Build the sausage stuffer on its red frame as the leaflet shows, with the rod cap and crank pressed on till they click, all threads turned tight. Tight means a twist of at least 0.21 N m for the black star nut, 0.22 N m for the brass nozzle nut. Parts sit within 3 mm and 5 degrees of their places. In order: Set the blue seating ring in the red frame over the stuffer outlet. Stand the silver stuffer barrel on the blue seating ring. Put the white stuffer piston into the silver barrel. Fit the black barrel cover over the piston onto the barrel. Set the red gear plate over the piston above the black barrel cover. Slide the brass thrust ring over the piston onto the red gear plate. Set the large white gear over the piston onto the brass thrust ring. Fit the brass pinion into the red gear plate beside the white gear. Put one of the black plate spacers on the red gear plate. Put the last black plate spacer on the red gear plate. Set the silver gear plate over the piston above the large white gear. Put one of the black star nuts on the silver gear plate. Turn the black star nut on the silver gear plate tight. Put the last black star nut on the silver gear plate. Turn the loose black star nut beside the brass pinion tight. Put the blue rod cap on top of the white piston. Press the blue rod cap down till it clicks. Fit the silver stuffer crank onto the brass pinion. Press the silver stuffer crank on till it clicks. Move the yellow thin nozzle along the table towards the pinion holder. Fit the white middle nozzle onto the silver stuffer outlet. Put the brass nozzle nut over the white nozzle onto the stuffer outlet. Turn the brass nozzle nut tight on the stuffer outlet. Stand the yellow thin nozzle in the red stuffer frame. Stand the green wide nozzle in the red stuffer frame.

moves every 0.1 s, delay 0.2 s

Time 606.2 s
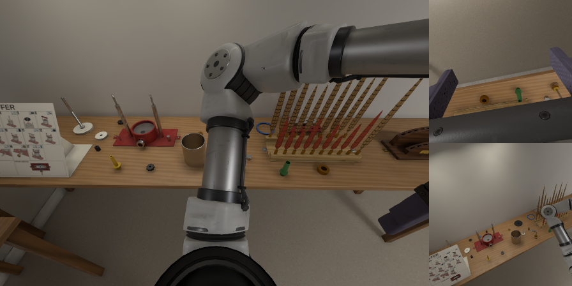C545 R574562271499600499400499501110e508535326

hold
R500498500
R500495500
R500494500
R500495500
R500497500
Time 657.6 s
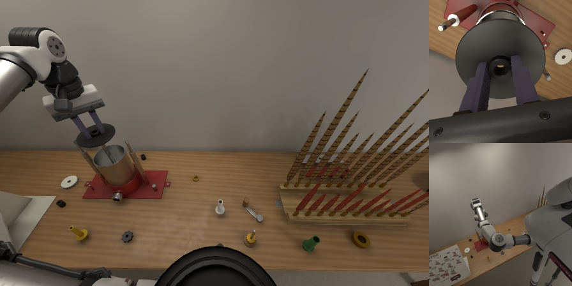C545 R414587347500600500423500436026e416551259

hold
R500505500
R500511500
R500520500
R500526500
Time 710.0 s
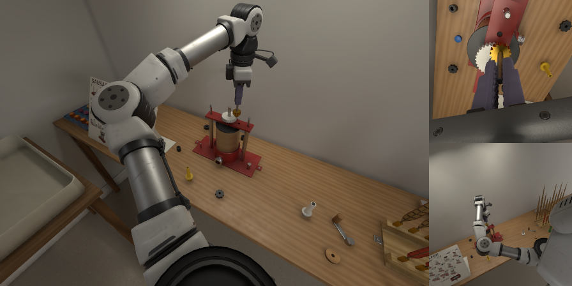C545 R522581382501600500499500400007e458549321

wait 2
R502502500500497500500
R503505499500495500500
R506509499500492500500
R507511499500490500500
R506510499500491500500
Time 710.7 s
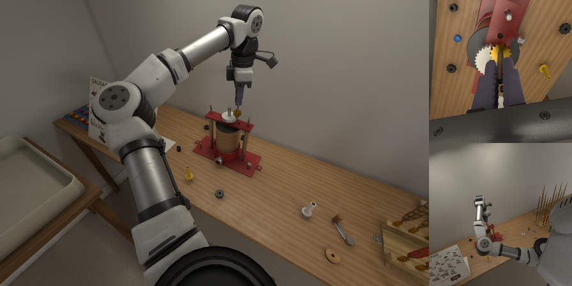C545 R522583381501600500504500400007e458549322

R504509499500493500500
R502508500
R501508500
R500507500
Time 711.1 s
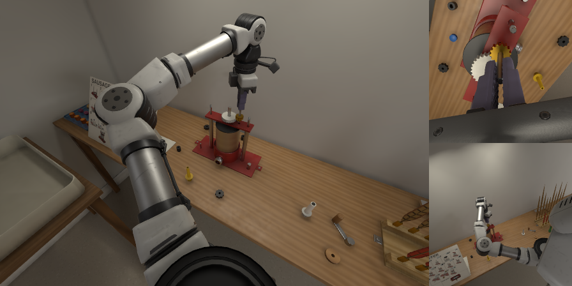C545 R525587381500600500515500401007e458550322

R500506500
R500504500
R500501500
hold
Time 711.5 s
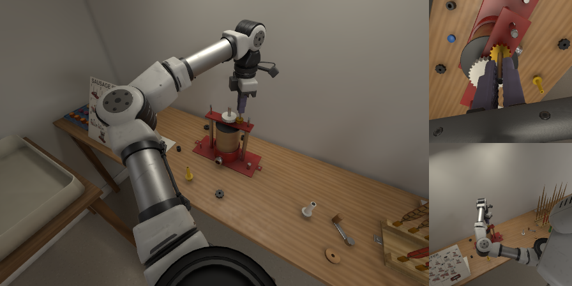C545 R525590381500600500516500401007e458552322

hold
hold
R500500500500500500513
hold
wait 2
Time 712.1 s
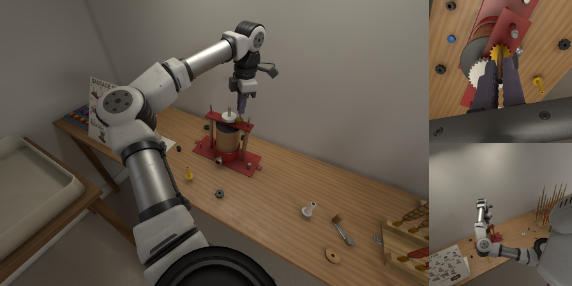C545 R525590381501600500516500401010e458552322

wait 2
R500496500
R500490500
R500480500
R500473500
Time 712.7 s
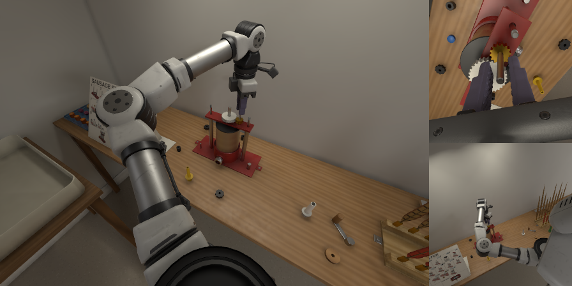C545 R525590381500600500516500401020e458552322

R500472500
R500477500500500500518
R500484500
R500491500
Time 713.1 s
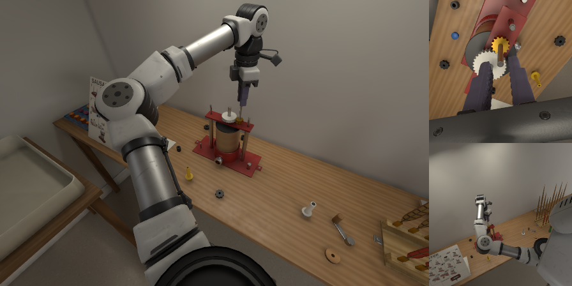C545 R525579381501600500516500401020e460546322

hold
R500499500
hold
hold
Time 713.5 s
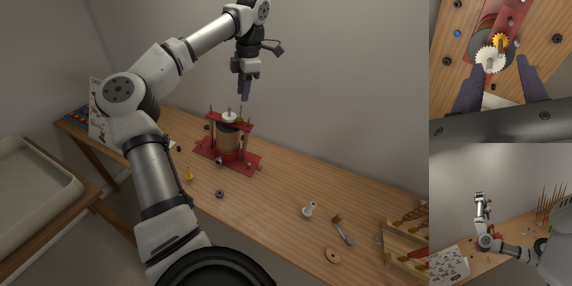C545 R525575381501600500516500401038e461545322

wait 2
B500498500
B500493500
B499486500
B499478501
B499471501
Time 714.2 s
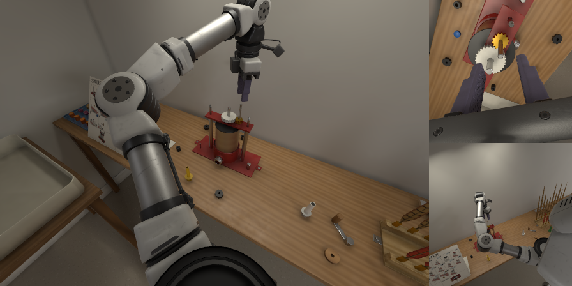C545 R525575381501600500516500401038e463545321

B499466501
B498462501
B498460501
B498459501
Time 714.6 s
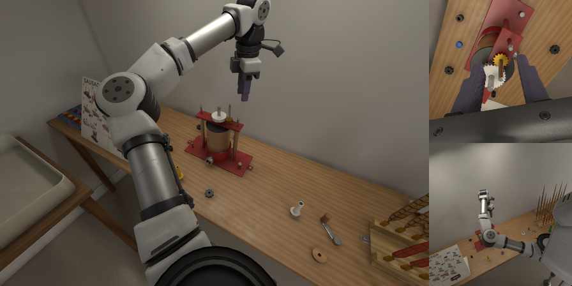C545 R525575381501600500516500401038e463545321

B498460501
B498463502
B499467501
B499471501
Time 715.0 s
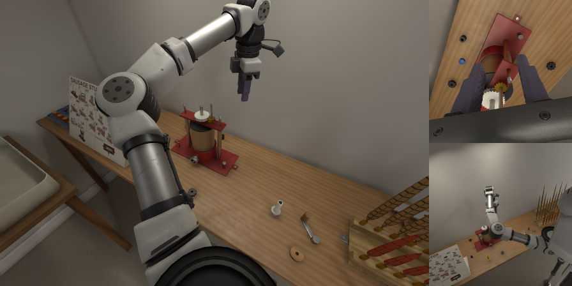C545 R525575381501600500516500401038e461545321

B499477501
B499485501
B500493500
hold
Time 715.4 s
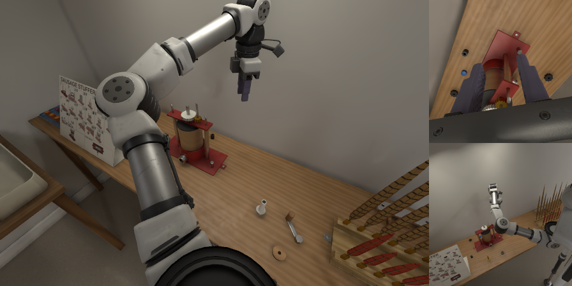C545 R525576381500600500516500401038e461545321

hold
hold
hold
hold
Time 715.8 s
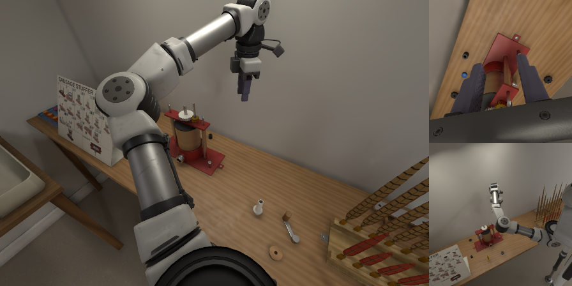C545 R525575381501600500516500401038e461545321

R498495500
R493489498
R480487495
R467489492
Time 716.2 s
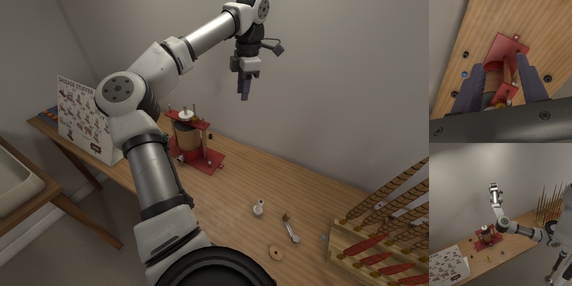C545 R524573381501600500516500401038e461544321

R454493491500501501500
R448498491500502501500
R446505495501504502500
R447511500501507503500
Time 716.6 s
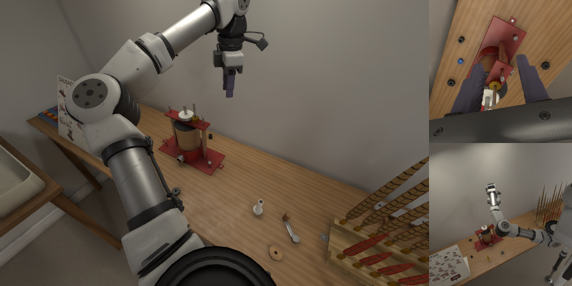C545 R506570378500600500515500401038e450543313

R449517505502509504500
R451523509502510504500
R453527511502510504500e482504483
R453528511501510505500e485501484
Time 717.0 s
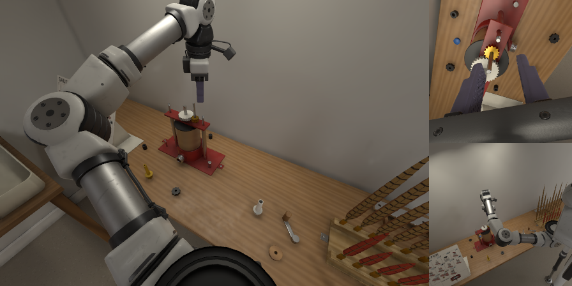C545 R485577379496600503503503400038e439548306

R453527511501511506500
R453528512502511505500
R453528512502511505500
R453527512501511506500
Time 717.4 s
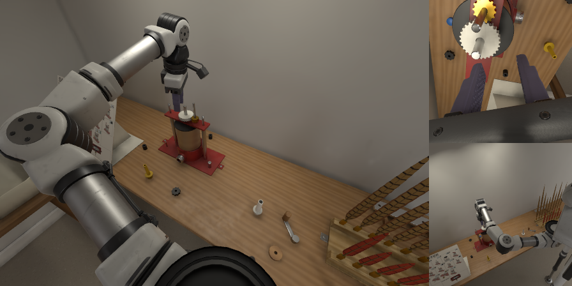C545 R468587383490599506489505401038e434550301

R454527512501511506500
R454528512501511505500
R453528511501510505500
R454528512501510506500
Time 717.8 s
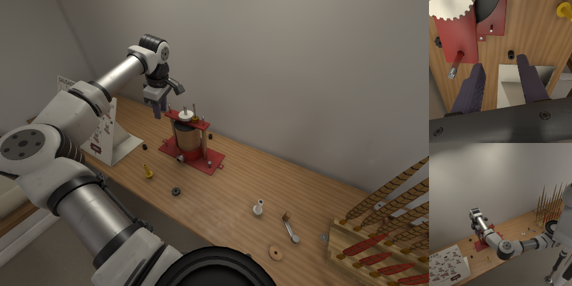C545 R448599388484598510473505404038e429556298

R456530512501510506500
R458532511500510506500
R465534508500508505500
R473534507500506504500
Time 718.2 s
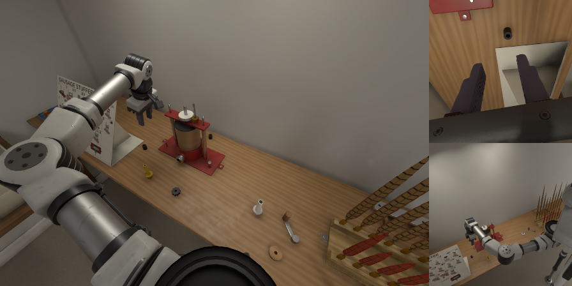C545 R427613394477596513457502410038e426563296

R481533505500504503500
R487532504500503502500
R491532503501502501500
R494532502501502501500
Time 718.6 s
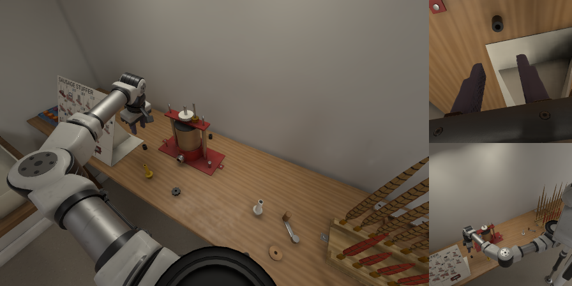C545 R418627396474595515451500413038e425570297

R497531500
R500528500
R500520500
R500512500
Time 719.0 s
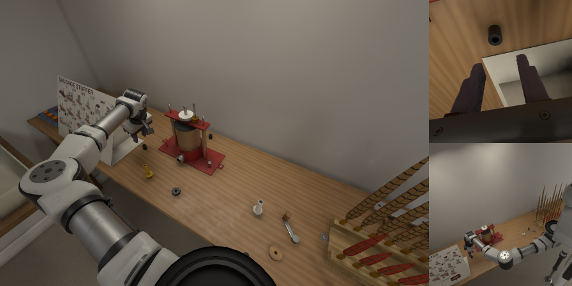C545 R416640397473595516449500414038e425577297

R500505500
hold
hold
hold
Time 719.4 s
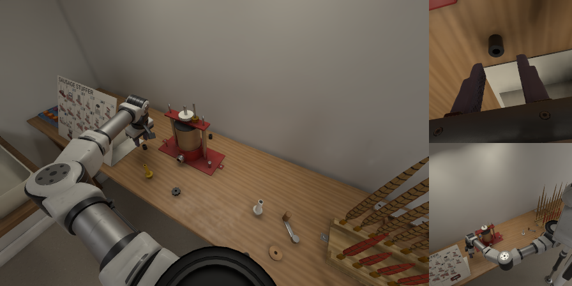C545 R416643397473595516449500414038e425578297

hold
hold
hold
R499500500
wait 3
R500505501
R501511502
R501517501
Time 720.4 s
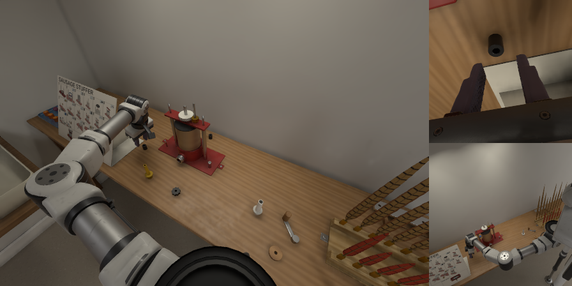C545 R416643397473595516449500414038e425578297

R501518501
R500515500e501512502
R500510500
R500506500
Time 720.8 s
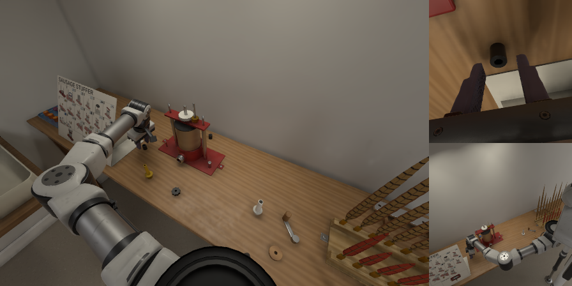C545 R416650397473595516449500414038e426582298

R500502500
hold
R500500500499500500462
hold
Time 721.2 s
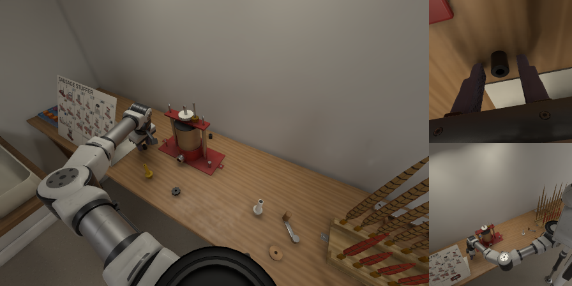C545 R416652397473595516449500414038e426583298

hold
hold
hold
hold
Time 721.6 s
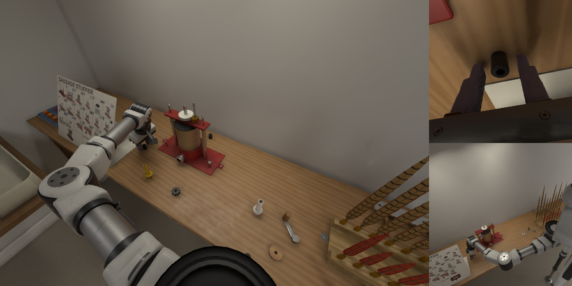C545 R416652397473595515449499414026e426583298

hold
hold
R500494500
R501486500
R503474500
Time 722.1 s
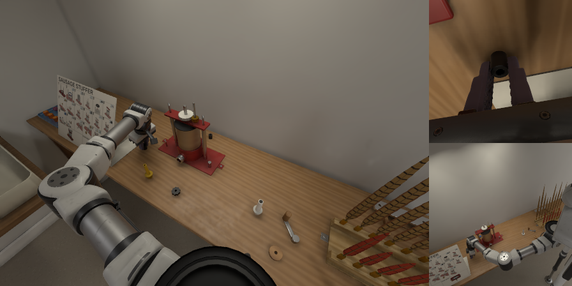C545 R416651397473595515449499414018e426583298

R507464500
R515456501
R522454502
R527454503
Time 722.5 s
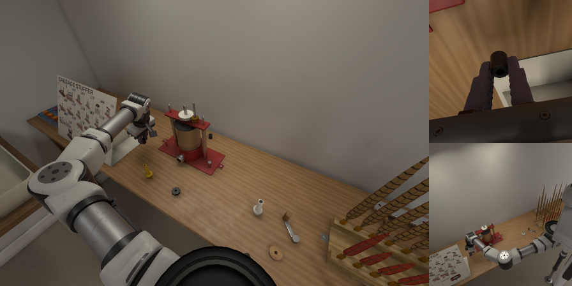C545 R419637397473595515449500414018e426575298

R528455503
R529455503
R528455503
R528455503
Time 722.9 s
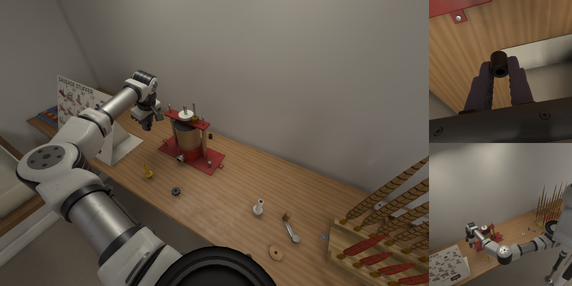C545 R431618399473595515449500414018e429565300

R528455503
R528455503
R528456503
R526459502e515483510
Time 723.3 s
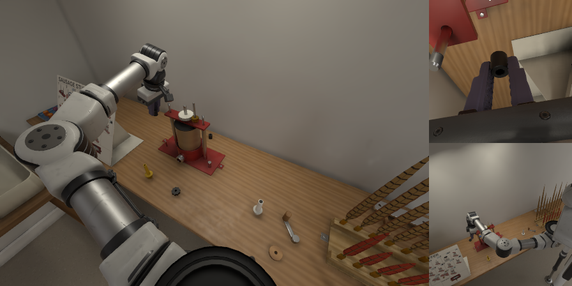C545 R441601400473595515449500414018e432557303

R523464502
R518474502
R513484502
R507496501500500501500
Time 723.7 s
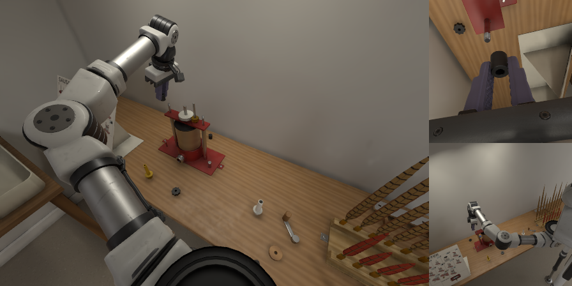C545 R452584401473595515449500414018e440549307

R503503501
hold
R500502500
hold
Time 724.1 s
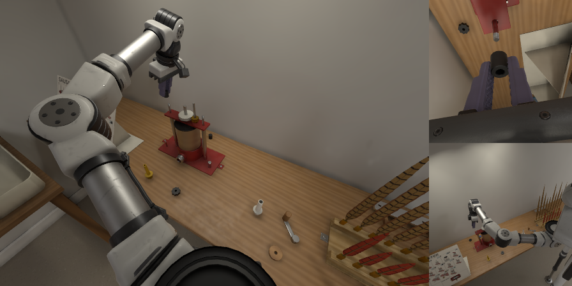C545 R454584401473595515449499414018e441548308

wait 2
R501505500
R502509499500500499500
R502513499
R501513499
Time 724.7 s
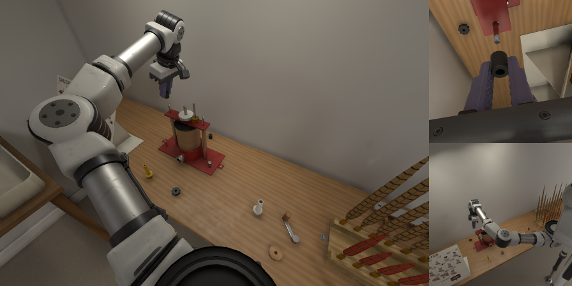C545 R455586401473595515449499414018e440549308

R501512499
R500509500
R500507500
R500506500
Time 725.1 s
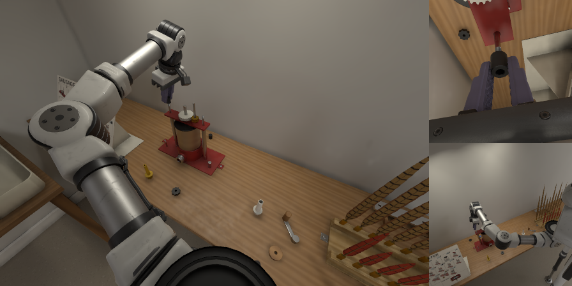C545 R455590400473595515449500414018e439551308

hold
hold
hold
R500506500
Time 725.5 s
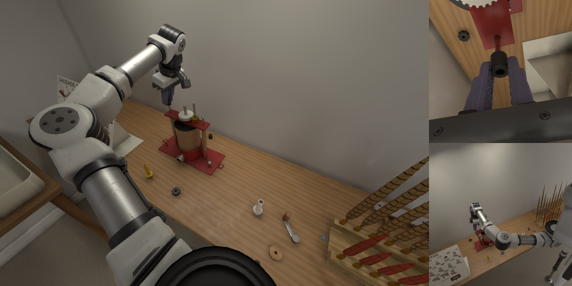C545 R455592400473595515449500414018e439552308

R500512500
R500518500
R500520500
R500517500
R500511500
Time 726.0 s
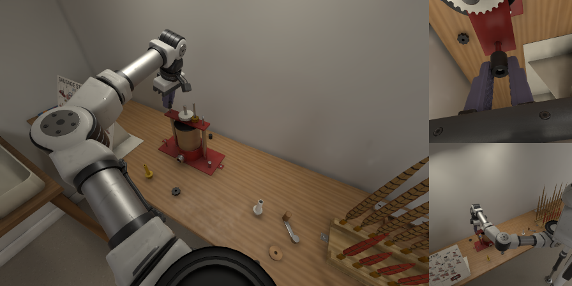C545 R455597400473595515449499414018e437555307

hold
hold
R500501500
hold
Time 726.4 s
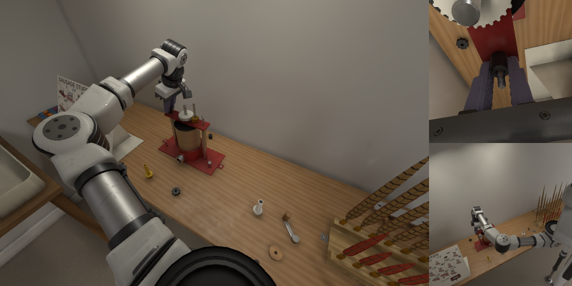C545 R455601400473595515449500414018e437556307

R500501500500500500512
hold
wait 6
R500493500
R500485500
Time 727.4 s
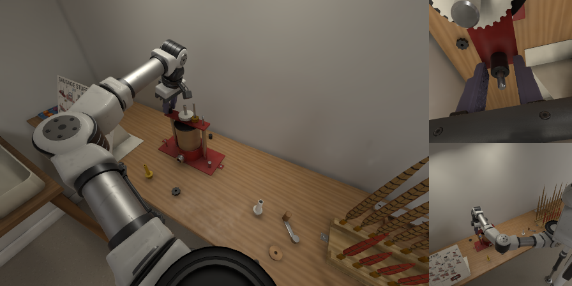C545 R455601400473595515449500414030e437556307

R500471500
R501460500501498500508
R504455501503494500500
R506460501505489499500
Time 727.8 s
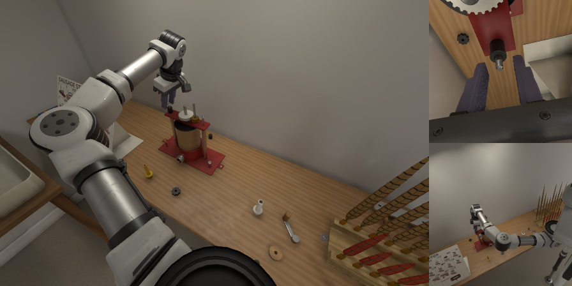C545 R455590400473595516450500413030e439551307

R509473503508483499500
R512487503510478498500
R515500504511476498500
R515508504512475497500
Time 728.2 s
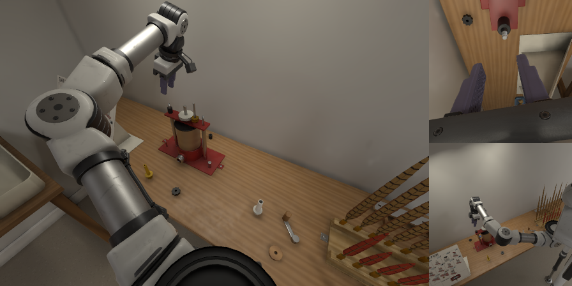C545 R459578401471594519471511405038e443545308

R515513504513474497500
R515514504514474497500e499508503
R516514504514474496500
R516513504514474495500
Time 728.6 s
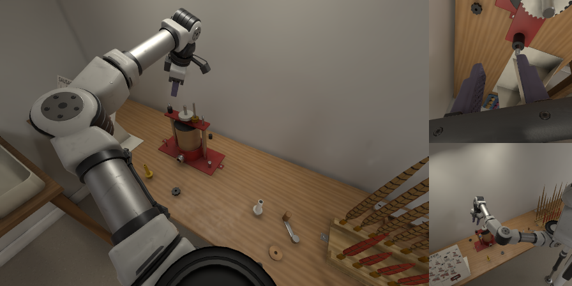C545 R464582403467591524503526404038e443546309

R515513504515475495500
R516513504515475495500
R515513504515475494500
R515513504515476494500
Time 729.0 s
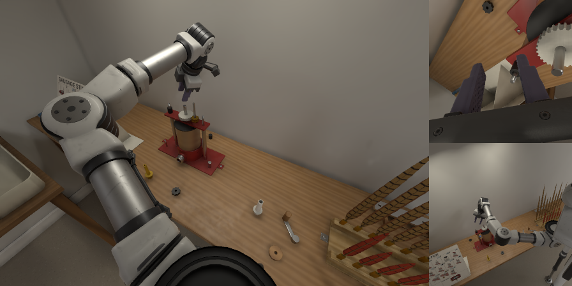C545 R471588404463588530538544419038e443549311

R515513503516476493500
R516513503516476493500
R516513504516476492500
R516513504516477492500
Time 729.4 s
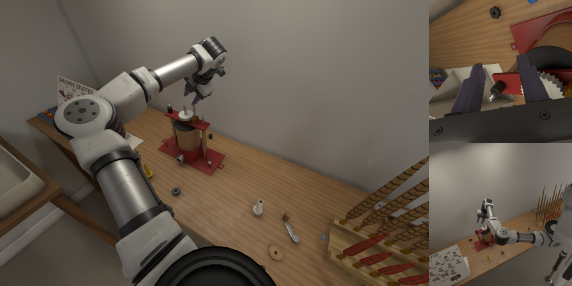C545 R478594406459584536570554453038e445552314

R515513504517477492500
R515513504517477492500
R515513504517478491500e506516509
R516513504517478491500
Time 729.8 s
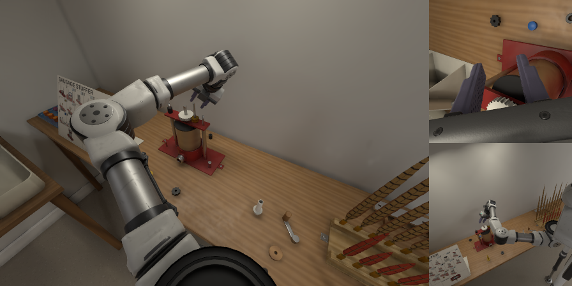C545 R485599408455579542585552492038e448557317

R515513503518478490500
R516513504518479490500
R515513504518479490500
R515514504518479490500
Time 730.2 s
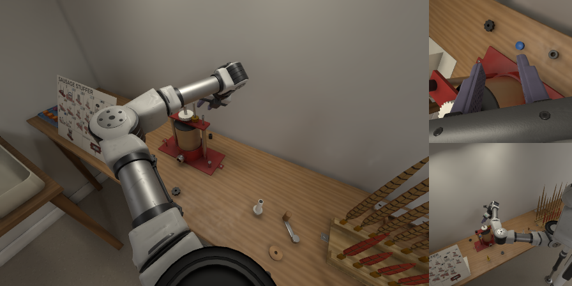C545 R491605409452575547588536531038e451563321

R515520503518480489500
R514526503517482490500
R511532502514486492500
R508534502510491494500
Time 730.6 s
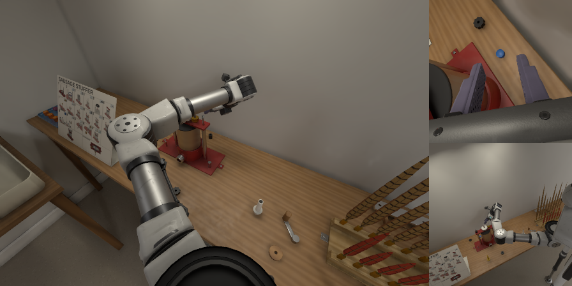C545 R497613411449569551578512561038e455572325

R505535501506495496500
R503535501503497498500e505509503
R502535500502498499500e504505502
R501534500
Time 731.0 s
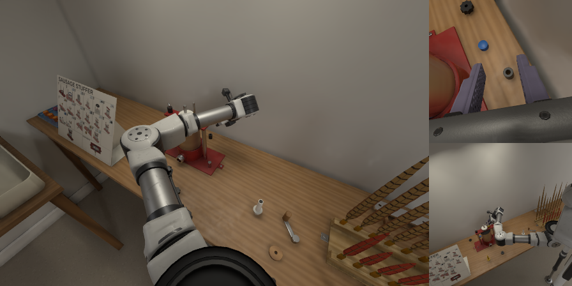C545 R500628411448567553572501569038e457580326

R501533500
R500530500
R500521500
R500513500
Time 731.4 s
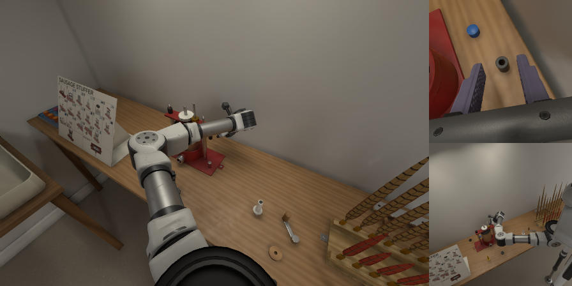C545 R500642411448567553571500570038e458585327

hold
R500502500
hold
hold
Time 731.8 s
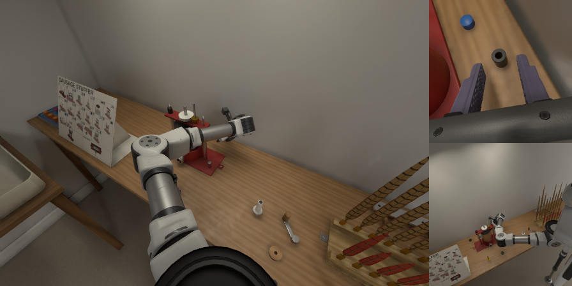C545 R500645411448567553571500570038e459587327

hold
R496504502
R493508505
R491512508
R491512509
R492510507
R494507505
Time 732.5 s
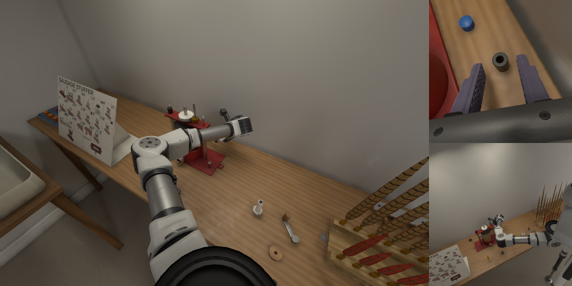C545 R498648413448567553571500570038e458589327

R497504503
hold
hold
R500500500500500500462
